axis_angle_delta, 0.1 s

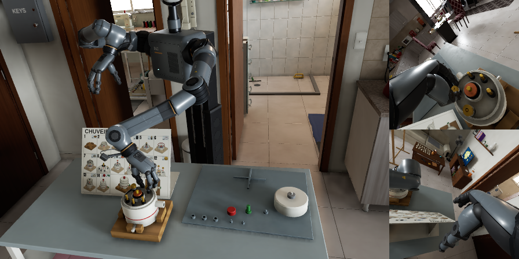R 505 24 1291, 0 0 -100, 100 0 0, 96, tips 17 -13 122, 29 106 123, 6 107 125, -18 107 121. L 637 364 1002, 1 0 -100, 28 -96 0, 16, tips 17 -31 123, 25 -62 124, 6 -66 125, -14 -42 56. Camera 1138 1142 1717, -63 -61 -48, -66 74 -8

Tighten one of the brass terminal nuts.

right position: 0.0 0.0 0.0; rotation: 0.62 0.43 0.65 0.1
left position: -0.1 0.0 -0.1; rotation: 0.01 0.03 1.00 19.2; gripper: 1.2; thumb: 0.0 -0.4 0.0; index: 0.0 -0.2 0.1; middle: 0.0 0.3 0.0; ring: 0.0 0.2 1.0
